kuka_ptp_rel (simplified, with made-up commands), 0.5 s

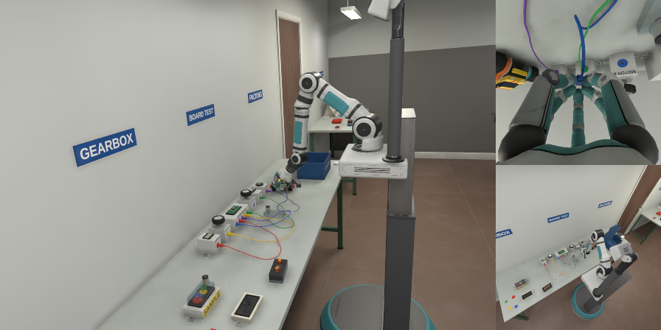R joints 11 45 128 11 -34 -38, 567 -121 128, 60 -22 -77, 79 34 52, 12, tips 0 -17 146, 18 -1 146, 8 10 144, -7 10 144, -11 -4 144. Torso joints 833. Base. Camera -59 1758 843, 38 -88 -28, -93 -37 -8

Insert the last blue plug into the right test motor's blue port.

PTP_REL {A1 -1.87, A2 1.68, A3 -5.50, A4 -21.23, A5 3.71, A6 4.61}
GRIP(0.0)
SET_thumb({thumb_x 0.0, thumb_y 0.8, thumb_z -0.4})
SET_index({index_x -1.6, index_y 0.5, index_z -1.0})
SET_middle({middle_x -0.3, middle_y -1.2, middle_z -0.6})
SET_ring({ring_x 0.1, ring_y -1.2, ring_z -0.5})
SET_little({little_x 0.8, little_y 0.8, little_z -0.7})
